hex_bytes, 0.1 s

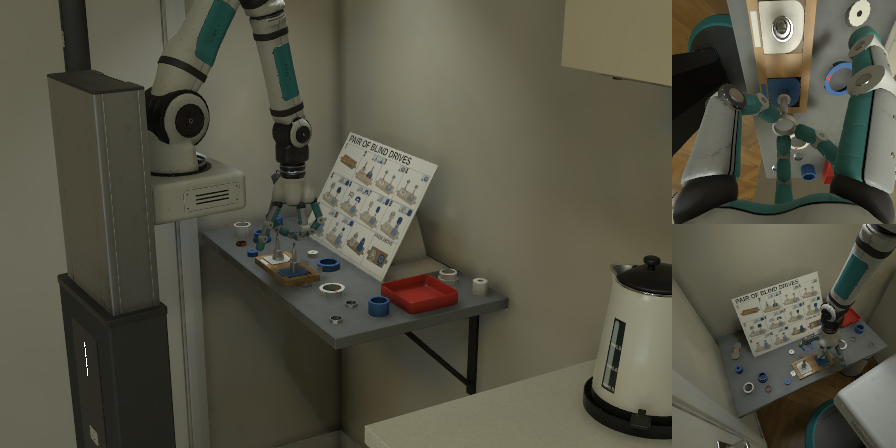R -103 690 2019, 0 100 0, 89 0 -46, 25, tips 0 -21 132, 98 -32 140, 12 17 132, -12 16 132, -98 -31 141. Base. Camera 792, 0 31 95, 100 1 0

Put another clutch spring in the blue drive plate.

7F4805862800800800DBA800800800800800800800800800800800800800800800800800800
